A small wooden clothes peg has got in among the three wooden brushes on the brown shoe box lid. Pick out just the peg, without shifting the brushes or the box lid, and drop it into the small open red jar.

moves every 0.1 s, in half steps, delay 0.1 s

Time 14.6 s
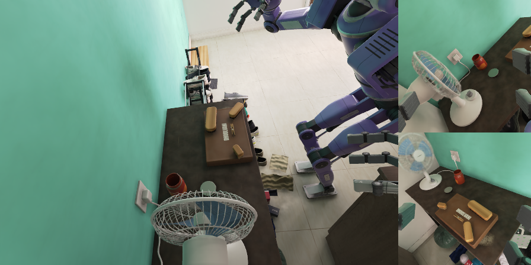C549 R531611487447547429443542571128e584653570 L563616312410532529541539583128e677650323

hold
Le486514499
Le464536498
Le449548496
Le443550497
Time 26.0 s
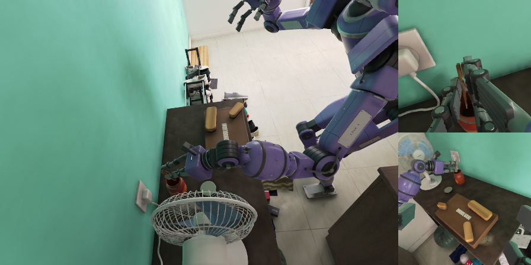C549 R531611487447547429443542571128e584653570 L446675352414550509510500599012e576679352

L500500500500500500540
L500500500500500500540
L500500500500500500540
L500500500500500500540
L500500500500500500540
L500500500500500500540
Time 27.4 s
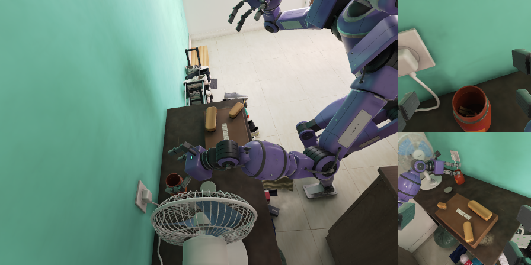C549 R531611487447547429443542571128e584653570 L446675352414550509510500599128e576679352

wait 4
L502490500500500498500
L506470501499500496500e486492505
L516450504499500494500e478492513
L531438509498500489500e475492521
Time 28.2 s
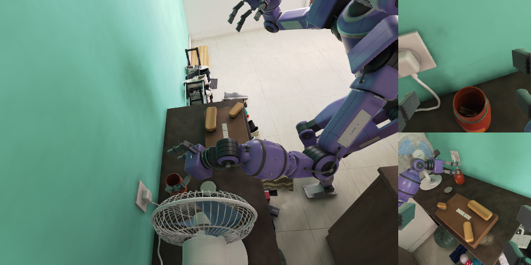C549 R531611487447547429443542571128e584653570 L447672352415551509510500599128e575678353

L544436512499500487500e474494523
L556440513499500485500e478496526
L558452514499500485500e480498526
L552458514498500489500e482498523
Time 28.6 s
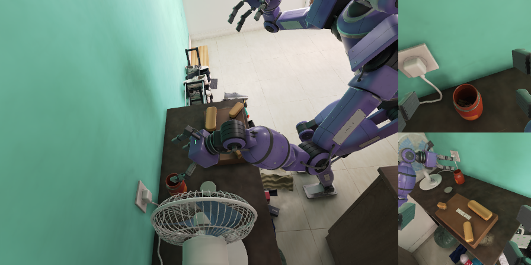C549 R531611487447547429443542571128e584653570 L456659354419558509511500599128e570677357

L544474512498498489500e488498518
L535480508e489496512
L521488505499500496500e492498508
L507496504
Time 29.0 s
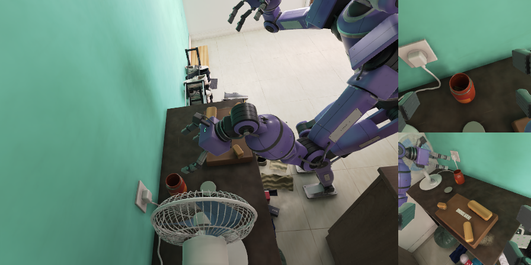C549 R531611487447547429443542571128e584653570 L466652357423563508510500600128e568677361

L500498500500500498500
hold
hold
hold
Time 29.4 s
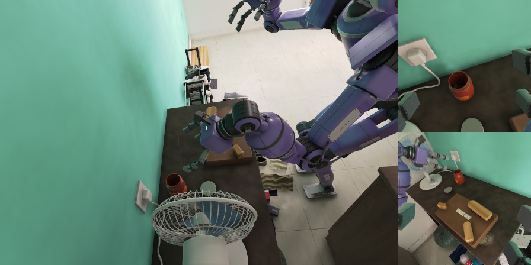C549 R531611487447547429443542571128e584653570 L467651357424564508510500599128e567677362

hold
hold
hold
hold
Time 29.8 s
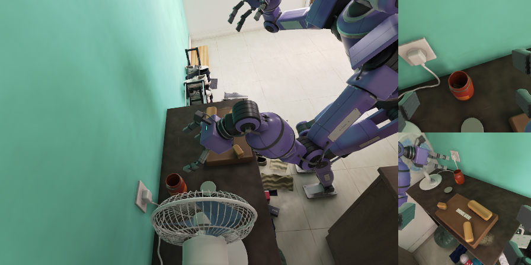C549 R531611487447547429443542571128e584653570 L467651357424564508510500599128e567677362

hold
hold
hold
hold
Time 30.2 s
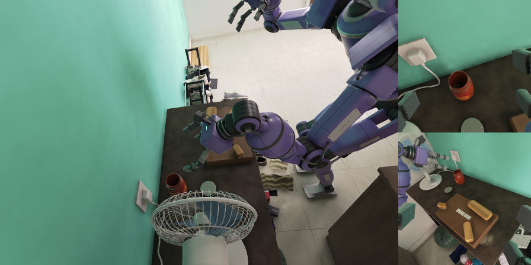C549 R531611487447547429443542571128e584653570 L467651357424564508510500599128e567677362

done
